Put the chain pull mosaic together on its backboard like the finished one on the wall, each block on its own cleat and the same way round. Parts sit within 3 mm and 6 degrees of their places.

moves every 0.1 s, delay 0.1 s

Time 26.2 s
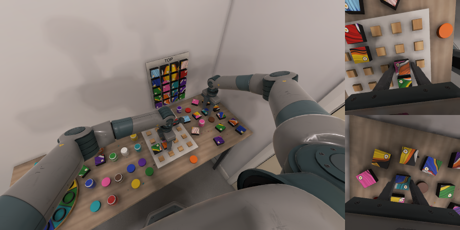C550 R560688416500600500552500415049e597578351 L488685348497600499548500412060e419601303

R500490498500500499490 L500492499
R499480498 L499483499
R495466495500503500500 L496473498500499500500
R490459490500507500500 L490467497500498500500
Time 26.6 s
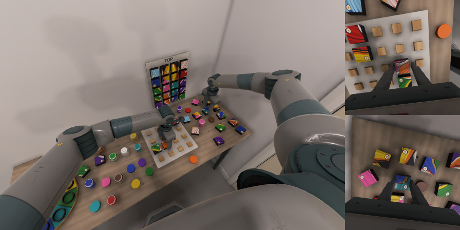C550 R560684416500600500552500415049e598576351 L487682348497600499548500412060e418600303

R483465481500513500500 L476472496501495499500
R475478473500519500500e506486500 L460482494501492498500
R470490467500524500500 L440492492502488497500
R465496464500526500500 L429497491502485497500
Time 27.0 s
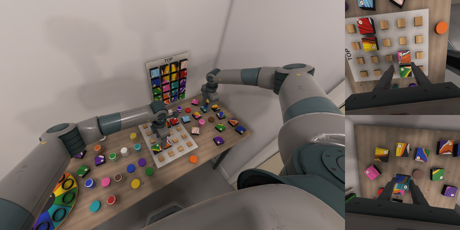C550 R553674410500600501537501407049e602570350 L478674347499600500554500416060e409596303

R465498463499527501500 L422499490502484497500
R465499462499528501500 L421500490502483497500
R466499462499528501500 L421499490503483497500
R465499463500528500500 L421499490503483497500
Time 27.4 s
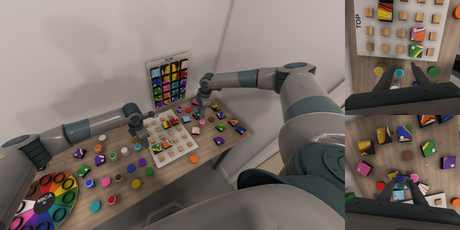C550 R542674397500600500505500400049e604569350 L452673344502600503569500428060e386596292

R465499463500528500500 L421499490503484497500
R464499463500528500500 L420500490503484497500
R465499463500528500500 L420500490504484497500
R465499463500528500500e483507507 L420500490504483498500
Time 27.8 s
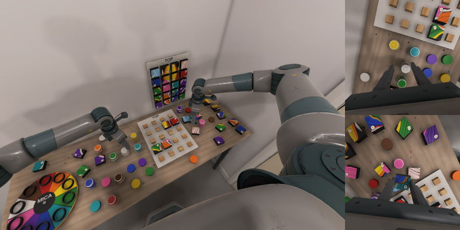C550 R530674385500600501472501404049e601571351 L425673341505600507582500443060e367594275

R465499463500528501500 L420499490504483498500
R466499463500528501500 L420499490504483498500
R465499463500528501500 L421500490504484499500
R466499463499528500500 L421500490504484499500
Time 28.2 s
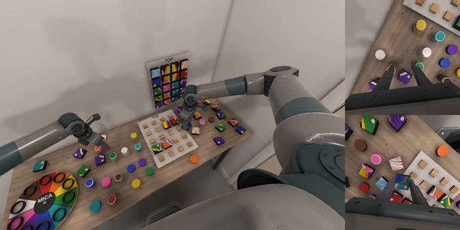C550 R518674373500600501442501418049e596574353 L397674338506599513592499460060e353591258

R466500463499528500500 L422500491504484499500
R467501465500527500500 L425503491504484499500
R472507470500522500500e475515505 L437510492504486500500
R479511477500517500500 L452517493503490500500
